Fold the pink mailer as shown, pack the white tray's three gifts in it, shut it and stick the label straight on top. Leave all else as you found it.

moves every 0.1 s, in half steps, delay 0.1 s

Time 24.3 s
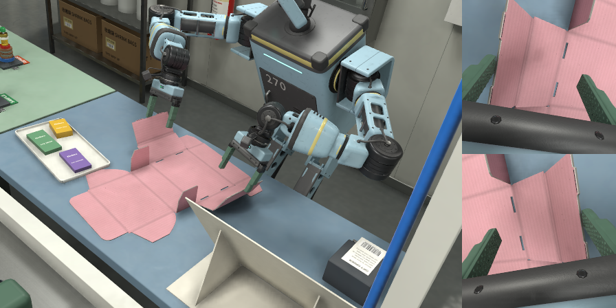C534 R461709595482592464433515572100e450658689 L523710530463592485433485572101e617672516

R513480483500500496500 L484480516504500500500
R498502501505498493500 L501502497507502496500
R481524520508498491500 L519524480509502492500
R471544530510498490500 L529542470509502488500
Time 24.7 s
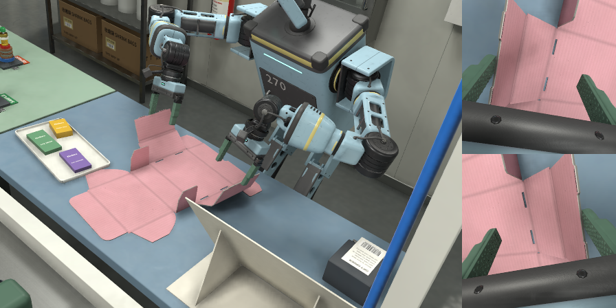C534 R462707593487593466433517572100e451657686 L521708531465593490433483572101e613671516

R470552533515496489500 L532552468510504485500
R471558530517496490500 L530558472509504483500
R475556525516496491500 L526556474509504483500
R480554525517494490500e501512493 L524552477510506481500
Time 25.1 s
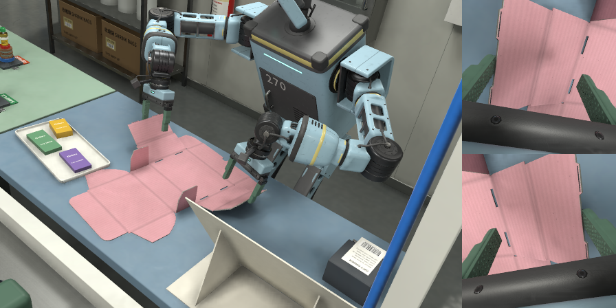C534 R455720601496597477432514572100e451663689 L528721524477597498433486573101e618675516

R486542528520490491500 L526542485509508479500
R511518540517488493500 L540520510505512481500e506494499
R540496553513488495500 L555496536504512486500
R565482557511490496500 L560482560503510489500
